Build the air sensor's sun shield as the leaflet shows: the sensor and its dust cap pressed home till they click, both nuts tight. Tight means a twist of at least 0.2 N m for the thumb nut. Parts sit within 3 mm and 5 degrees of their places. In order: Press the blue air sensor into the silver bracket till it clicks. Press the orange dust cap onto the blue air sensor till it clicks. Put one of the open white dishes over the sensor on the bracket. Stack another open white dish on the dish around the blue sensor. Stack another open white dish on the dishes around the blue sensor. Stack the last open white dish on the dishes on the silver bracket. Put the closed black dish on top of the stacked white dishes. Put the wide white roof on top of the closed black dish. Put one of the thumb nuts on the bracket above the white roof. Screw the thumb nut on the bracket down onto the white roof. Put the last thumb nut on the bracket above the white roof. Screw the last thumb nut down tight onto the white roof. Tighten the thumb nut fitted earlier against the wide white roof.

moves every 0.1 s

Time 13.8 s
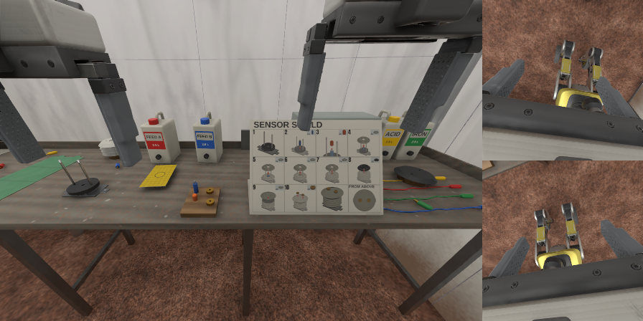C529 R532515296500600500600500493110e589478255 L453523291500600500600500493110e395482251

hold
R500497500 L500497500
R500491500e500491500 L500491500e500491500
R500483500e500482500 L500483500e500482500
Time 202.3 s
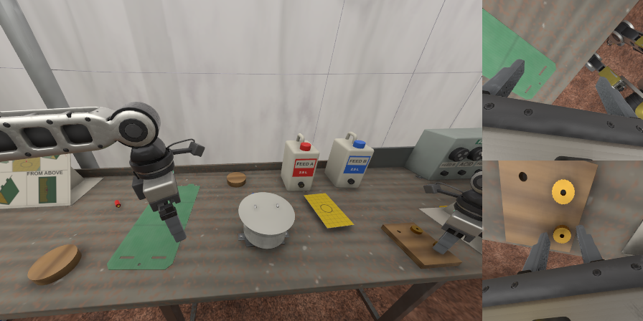C529 R640610320500600500587500549041e624545250 L462573316508600504544500410110e391520285

hold
R500501500
R500500500500500500460
hold
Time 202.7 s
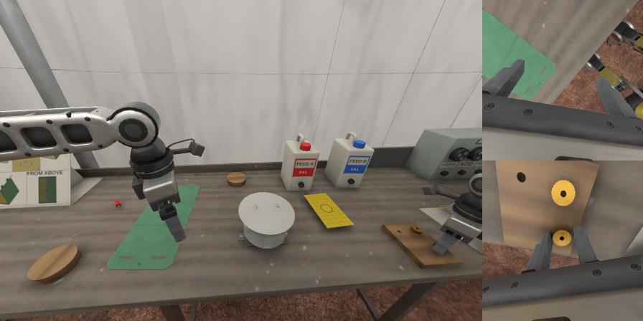C529 R640610320500600500587500549024e624545251 L462573316508600504544500410110e391520285

hold
hold
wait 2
R500487500
R498472500
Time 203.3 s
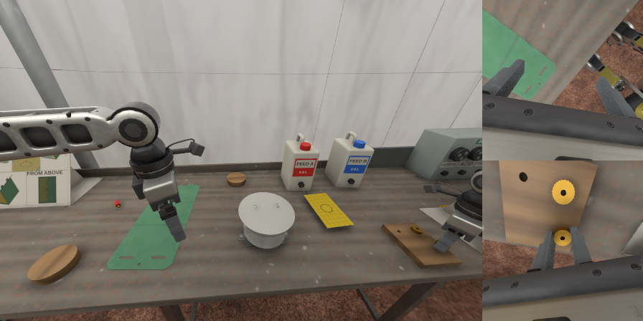C529 R640607320500600500587500549024e624545250 L462573316508600504544500410110e391520285

R491461501500498500500 L500500500
R480459502500495500500
R466469504500491500500
R454481505500489500500
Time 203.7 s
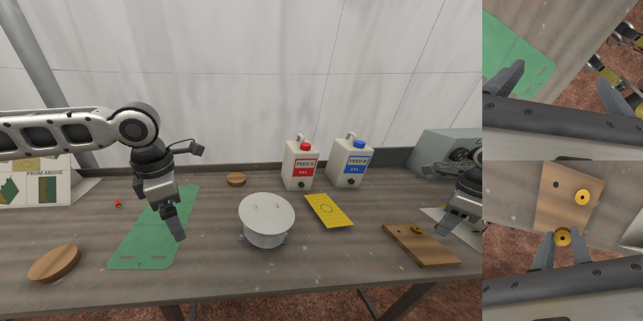C529 R629592321500600500582500557024e625541249 L462573316508600504544500410110e391520286

R448488505500487500500
R447489506500487500500e497497510
R447490506500487500500e495496515
R447490506500487501500e494497516
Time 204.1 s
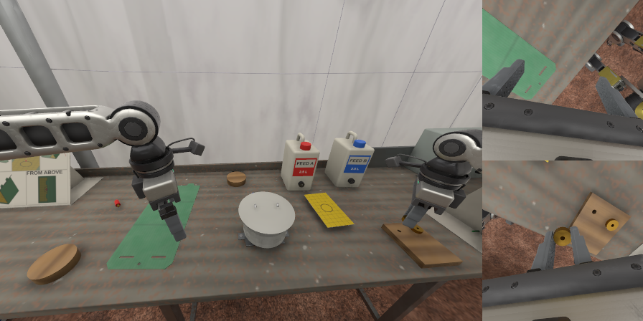C529 R607587324501600500570499572024e623540253 L462573316508600504544500410110e392519285

R447490505499487501500
R447490505499487500500
R447490505500487500500
R447490505500487501500
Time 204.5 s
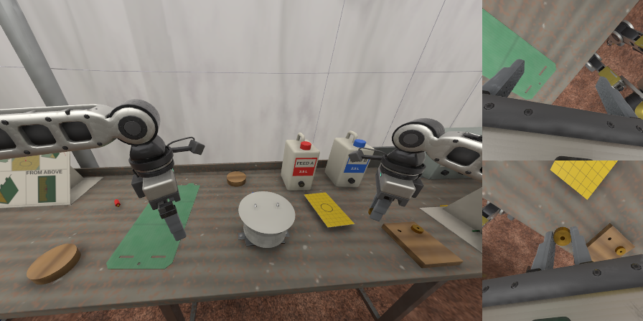C529 R584582326501600500554500584024e619539262 L462572316508600504544500410110e392519285

R447490506500487501500
R447490506500487500500
R447490506500487500500e477493530
R447490505500488500500
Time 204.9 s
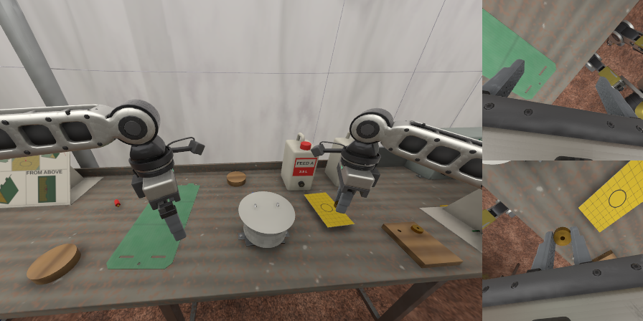C529 R561578329501600500537500593024e610538275 L462572316508600504544500410110e392519285

R448489505500488501500
R448490505500487501500
R448490506500487500500
R447490506500487500500
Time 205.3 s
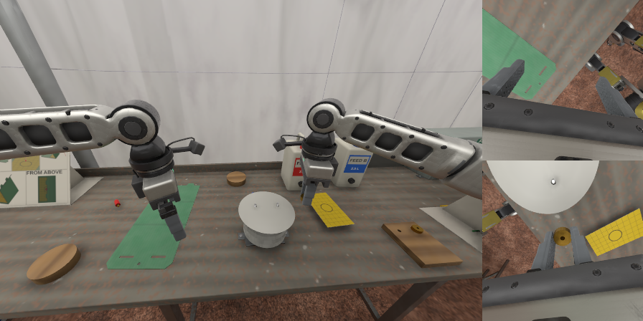C529 R538574331501600500519500598024e596535288 L462572316508600504544500410110e392519285

R447489506500487500500
R447490505501487500500e461484518
R449491505501487501500e460479515
R454493505500489501500e461485512
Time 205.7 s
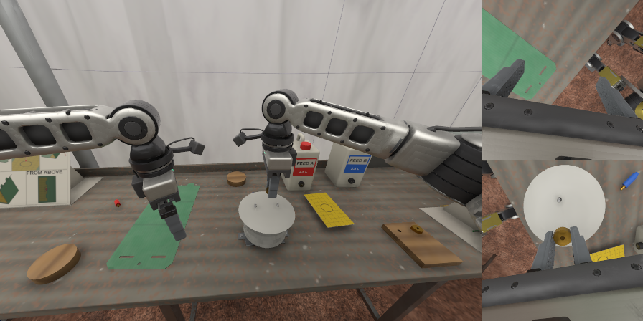C529 R516570334500600500500500600024e579530296 L462572316508600504544500410110e392519285

R467501503500492500500
R481508502500495500500
R493507501
R498503500
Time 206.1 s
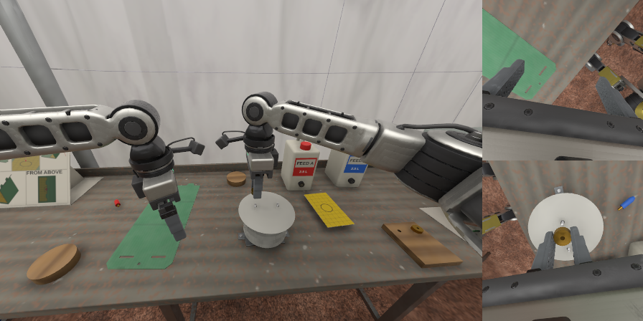C529 R509572334500600500494500600024e570529299 L462572316508600504544500410110e391519285

hold
R500500500
R501501500
R501509500
R500517499
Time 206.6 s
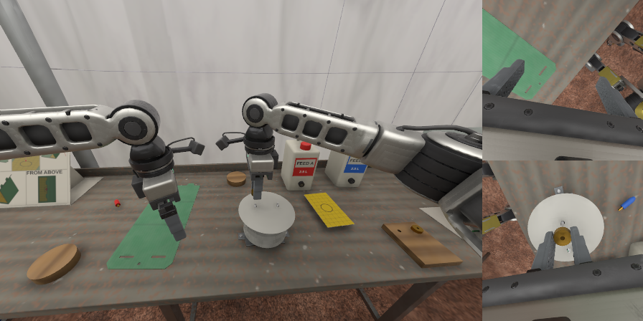C529 R509573334500600500494500600024e570530299 L462572316508600504544500410110e392519285

R500518500
R500515500
R500511500
R500508500
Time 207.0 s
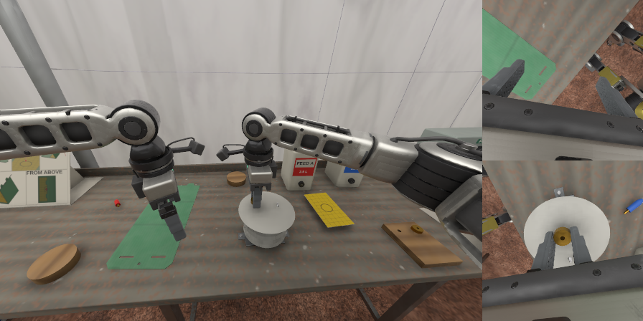C529 R509580334500600500494500600024e571534299 L462572316508600504544500410110e391519285

R500506500
R500505500
hold
R500502500
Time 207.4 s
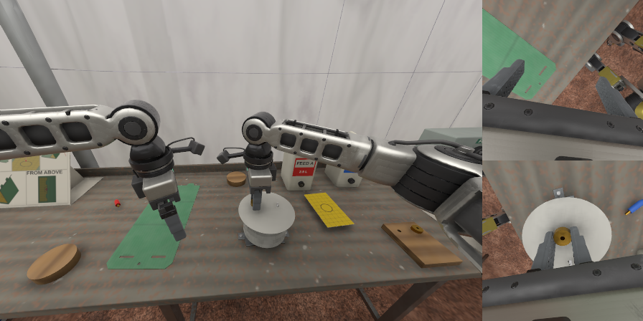C529 R509582334500600500494500600024e571535299 L462572316508600504544500410110e391519285

hold
hold
R500502500500525500500
R500502500500549500500e500498500
R500502500500559500500
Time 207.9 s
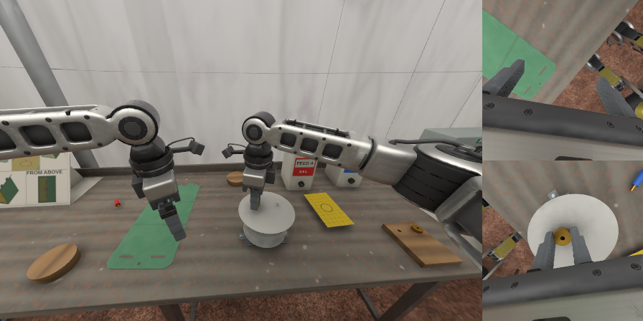C529 R509582334500600500538500593024e571534299 L462572316508600504544500410110e391519285

R500502500501561500500
R500502500501561500500
R500502499500561500500e500498500
R500502499500561500500
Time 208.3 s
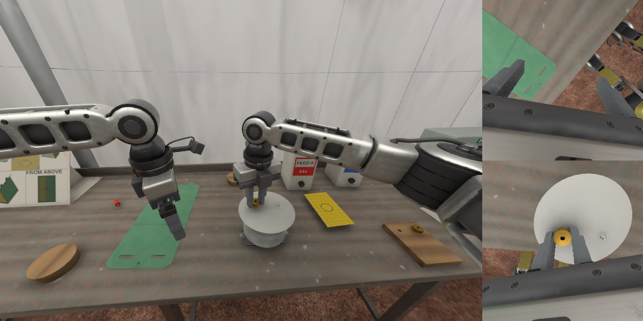C529 R509581334500600500596500529024e571533299 L462572316508600504544500410110e392519285

R500502499500561500500
R500502499500561500500
R499502500500561500500
R499502500500561500500e500500500
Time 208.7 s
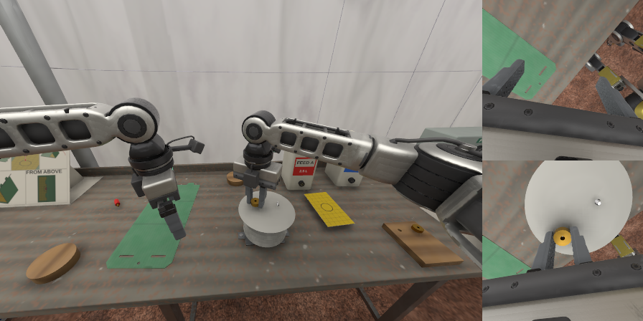C529 R509581334500600500582500443024e571534299 L462572316508600504544500410110e391519285

R499502500500561500500
R499502500500561500500
R499502500500556500510e499498500
R499502500500535500509
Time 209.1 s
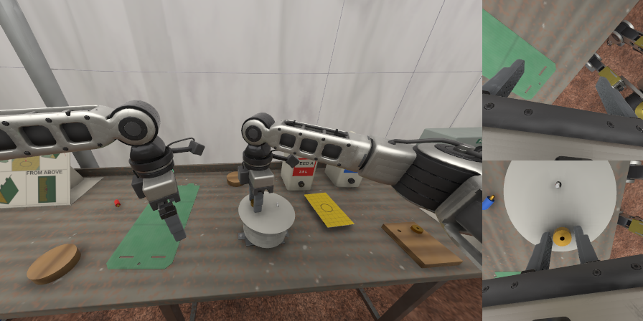C529 R509582334500600500514500401034e571533299 L462572316508600504544500410110e391519285

R500500500501513500500
hold
R498500500500500500500
R486502499
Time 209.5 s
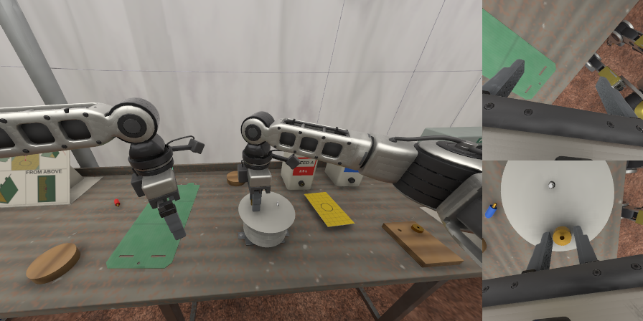C529 R508582334500600500509500400033e571533299 L462572316508600504544500410110e391519285

R476503498
R481502498
R493500499500500500467
R500500500
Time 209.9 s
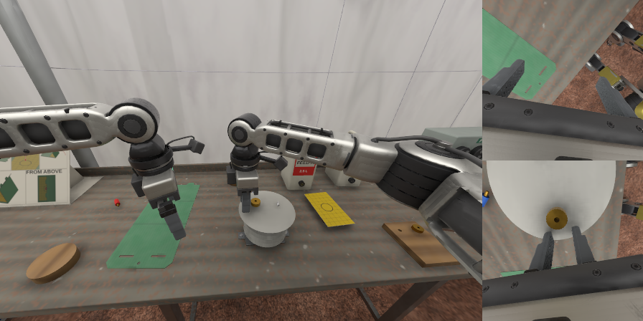C529 R501582334500600500509500400013e565533300 L462572316508600504544500410110e392519285

hold
hold
R501500500
R505500500
R508500502500499500500
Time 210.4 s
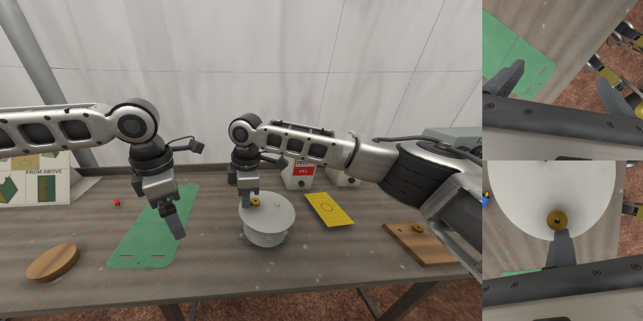C529 R502582334500600500509500400000e566533300 L462572316508600504544500410110e392519285

R506500507500495500500
R504500512500490500500
R508500513500487500500
R513500511500486499500
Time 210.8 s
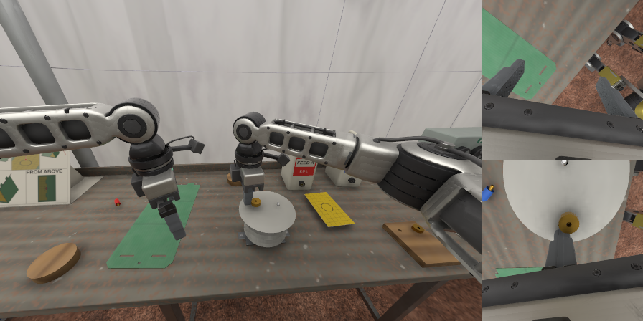C529 R504582337499600500522500402000e566534300 L462572316508600504544500410110e392519285

R518500508500487499500
R519500504500487499500
R517500498500486499500
R515500492500486499500
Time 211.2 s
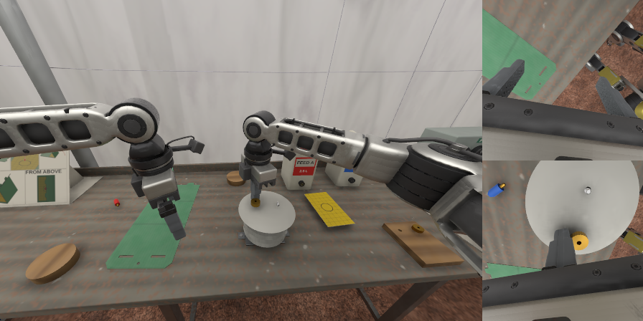C529 R510582340499600501540501408000e570534299 L462572316508600504544500410110e392519285

R513500486499486499500
R508500483499485500500
R502500484499485500500e510496497
R498500484499486500500e506497498
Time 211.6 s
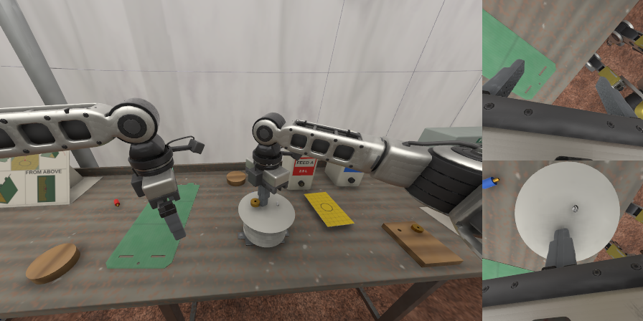C529 R514583335500600501558501418000e576534297 L462572316508600504544500410110e391519285

R492500484499486500500
R486500485499485500500
R484500490499485500500
R484500495500486501500
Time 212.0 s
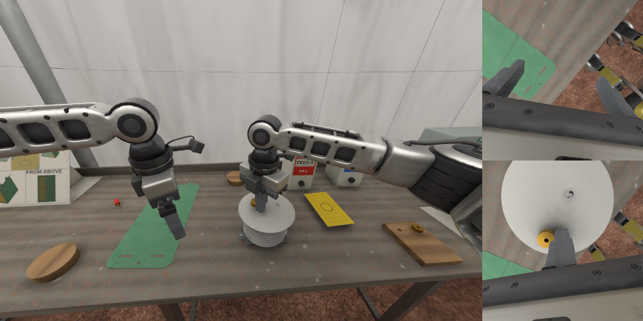C529 R512582329501600500573499432000e575534298 L462571316508600504544500410110e391519285

R482500501500486501500
R481500507501486501500
R485500512501486501500
R490500513500487501500
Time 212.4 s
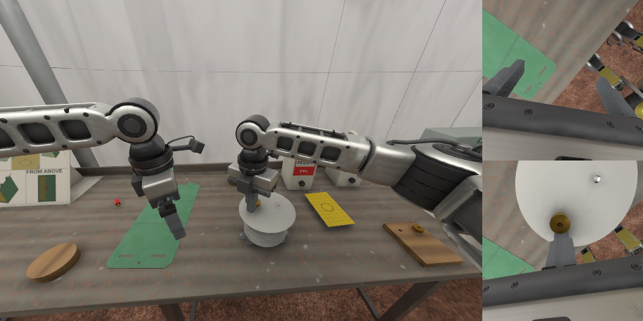C529 R505582330500600500585499448000e570534299 L462572316508600504544500410110e392519285

R496500515500487500500
R501500518501486500500
R507499519501486500500
R509499515501487500500
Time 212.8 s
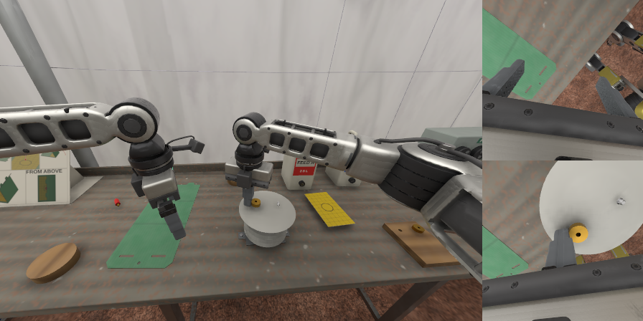C529 R504582336499600499594500466000e566534300 L462572316508600504544500410110e392519285

R512499510501487499500
R517499507501487499500
R522499503500487498500e514495497
R522500496499486498500
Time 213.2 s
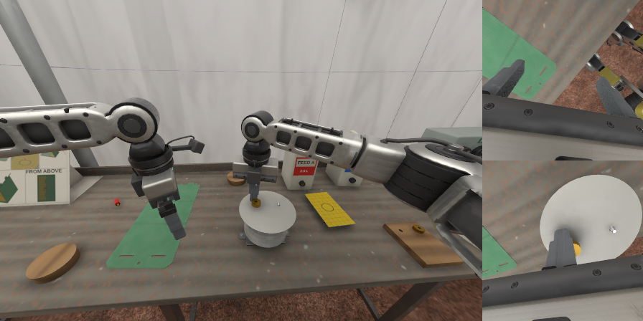C529 R509582340499600501599501485000e569534299 L462572316508600504544500410110e392519285

R514499491499486499500
R509500488499486500500
R506500483499485500500
R501500481499485500500
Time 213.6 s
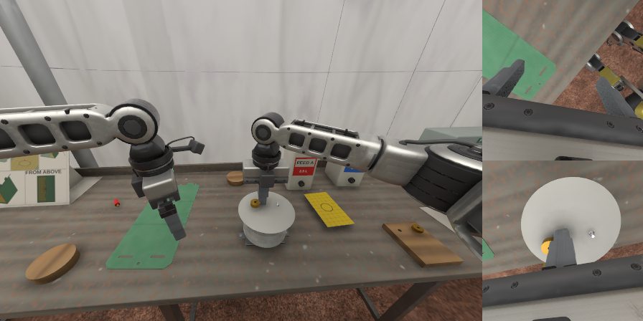C529 R514583336500600500600500505000e575534298 L462572316508600504544500410110e391519285

R496500484500486500500
R493500486500486500500
R487500488499486500500
R482500492499486501500
